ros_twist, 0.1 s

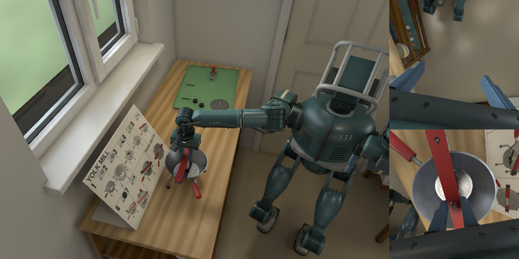R 445 -440 156, -1 -1 -100, 34 -94 1, 25. L 386 157 401, 0 0 -100, 0 100 0, 110. Base. Camera 1069 30 1054, -60 -41 -69, -57 82 0

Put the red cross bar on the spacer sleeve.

right_twist: {linear: {x: -0.001, y: 0.005, z: -0.046}, angular: {x: 0.00, y: 0.00, z: 0.00}}
right_gripper: {position: 0.001}
left_twist: {linear: {x: 0.000, y: 0.000, z: 0.000}, angular: {x: 0.00, y: 0.00, z: 0.00}}
left_gripper: {position: 0.110}
cmd_vel: {linear: {x: 0.000, y: 0.000}, angular: {z: 0.00}}
